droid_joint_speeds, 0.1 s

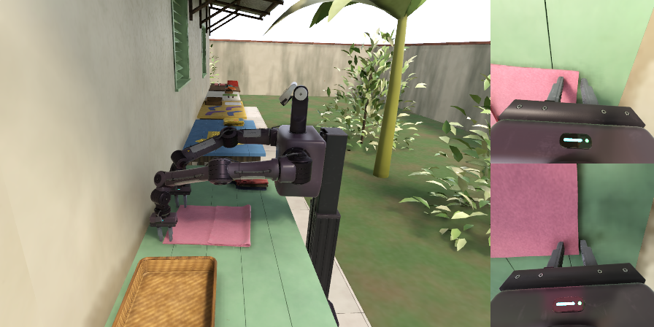R joints 89 8 -121 41 -70 24 37, 629 -158 816, -4 0 -100, 100 0 -4, 32. L joints 89 6 -123 38 -70 26 36, 631 156 816, -5 0 -100, 100 0 -5, 33. Torso joints 701. Base. Camera 272 1325 1625, 1 -94 -35, -100 -2 3

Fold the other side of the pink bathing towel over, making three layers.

[-0.05, -0.05, -0.03, -0.10, 0.02, 0.04, -0.03, 0.71, -0.06, -0.08, -0.06, -0.14, 0.02, 0.06, -0.03, 0.70, 0.000, 0.000, 0.000, 0.00]
